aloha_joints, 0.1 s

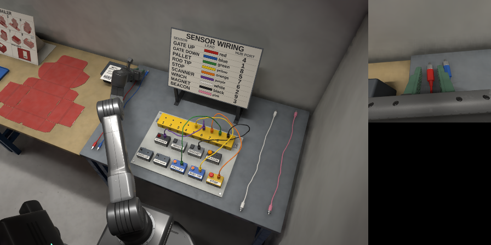R joints -32 85 32 -66 31 -95, 892 369 847, 82 -4 -58, -5 -100 0, 29. Torso joints 463. Base. Camera -119 -367 2116, 49 24 -84, 34 -94 -6
[-0.562, 1.478, 0.562, -1.150, 0.538, -1.666, 0.26, 0.463, 0.000, 0.000, 0.000]

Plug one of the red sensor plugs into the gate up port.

[-0.561, 1.495, 0.557, -1.170, 0.531, -1.645, 0.26, 0.463, 0.000, 0.000, 0.000]
